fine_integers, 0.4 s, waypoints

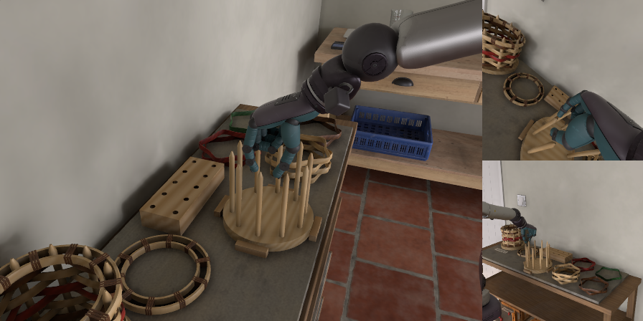R 546 111 184, 9 1 -100, 99 7 9, 8, tips 21 27 125, 21 66 126, 6 35 74, -9 33 67, -20 34 60. Base. Camera 390 637 525, 31 -80 -52, -93 -36 1
54593,11104,18435,20994,22534,1062,839,2105,2691,12466,2126,6574,12571,563,3487,7417,-930,3268,6729,-1991,3409,6044,0,0,0

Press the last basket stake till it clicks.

53603,11356,19031,22859,20746,691,743,2004,2754,12508,2123,6534,12571,563,3485,7407,-948,3267,6741,-1935,3418,6030,11,-3,2
